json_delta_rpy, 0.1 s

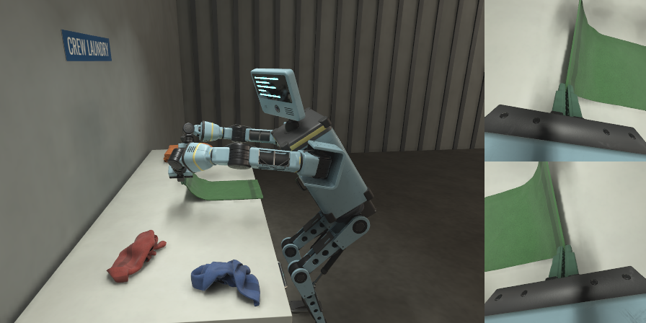R 686 -270 921, 0 50 -87, 100 1 1, 3. L 681 5 916, 0 -64 -77, -100 -1 0, 3. Base. Camera 455 1555 1489, -4 -95 -29, -100 5 -2

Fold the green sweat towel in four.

{"right": {"position": {"x": -0.5, "y": 0.4, "z": 2.2}, "grip": 0.00}, "left": {"position": {"x": -0.5, "y": -0.2, "z": 2.1}, "grip": 0.00}}
